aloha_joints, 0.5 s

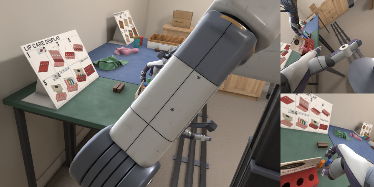R joints 18 73 -71 125 -9 -60 120, 397 -316 910, 20 17 -97, 86 -50 9, 40, tips 15 19 124, 24 74 125, 6 74 125, -10 40 66, -21 40 59. L joints 30 39 -105 121 2 -44 34, 178 8 835, -4 -2 -100, -29 96 -1, 96, tips 123 -21 42, 27 -144 97, 4 -153 102, -18 -145 97, -39 -123 85. Torso joints 856. Base. Camera 113 626 1350, 28 -84 -46, -93 -36 10
[0.523, 0.678, -1.825, 2.112, 0.043, -0.763, 0.598, 1.00, 0.123, -0.021, 0.042, 0.027, -0.144, 0.097, 0.004, -0.153, 0.102, -0.018, -0.145, 0.097, -0.039, -0.123, 0.085, 0.315, 1.271, -1.234, 2.174, -0.159, -1.046, 2.102, 0.42, 0.015, 0.019, 0.124, 0.024, 0.074, 0.125, 0.006, 0.074, 0.125, -0.010, 0.040, 0.066, -0.021, 0.040, 0.059, 0.856, 0.000, 0.000, 0.000]

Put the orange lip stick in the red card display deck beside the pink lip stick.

[0.524, 0.678, -1.826, 2.111, 0.045, -0.762, 0.598, 1.00, 0.123, -0.021, 0.043, 0.027, -0.144, 0.097, 0.004, -0.153, 0.101, -0.019, -0.146, 0.097, -0.039, -0.123, 0.085, 0.336, 1.271, -1.228, 2.103, -0.135, -0.918, 2.059, 0.42, 0.015, 0.019, 0.124, 0.024, 0.074, 0.125, 0.006, 0.075, 0.125, -0.010, 0.041, 0.066, -0.021, 0.039, 0.060, 0.856, 0.000, 0.000, 0.000]
